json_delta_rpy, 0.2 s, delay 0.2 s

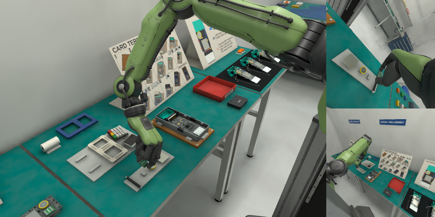R 429 -363 884, 34 8 -94, -23 97 -1, 11, tips 15 29 124, 15 66 125, 7 44 68, -10 42 60. Base. Camera 713 89 1443, -51 -65 -57, -79 61 0

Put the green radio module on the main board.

{"arm": {"position": {"x": 1.5, "y": 0.6, "z": 24.4}, "rotation": {"roll": 0.7, "pitch": 0.3, "yaw": 0.2}, "grip": 0.00}}
